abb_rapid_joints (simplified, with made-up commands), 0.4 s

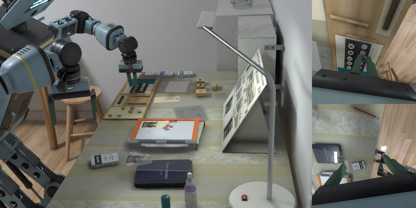R joints 141 66 -94 114 -76 102 -61, 437 -337 253, -2 -2 -100, -94 -35 2, 110. L joints 134 82 -122 111 79 -77 -60, 412 494 45, -1 14 -99, -100 -1 1, 16. Torso joints 371. Base. Camera 936 -1486 808, -19 90 -40, 98 17 -7
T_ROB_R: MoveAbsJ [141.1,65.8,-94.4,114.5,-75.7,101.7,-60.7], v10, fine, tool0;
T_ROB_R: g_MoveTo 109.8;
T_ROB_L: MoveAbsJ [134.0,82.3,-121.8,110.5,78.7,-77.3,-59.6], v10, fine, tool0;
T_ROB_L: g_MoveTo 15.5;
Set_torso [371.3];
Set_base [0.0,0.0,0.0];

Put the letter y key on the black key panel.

T_ROB_R: g_MoveTo 110.0;
T_ROB_L: MoveAbsJ [132.0,83.0,-121.2,104.3,78.2,-75.2,-65.8], v150, fine, tool0;
T_ROB_L: g_MoveTo 0.0;
Set_base [0.1,0.0,0.0];
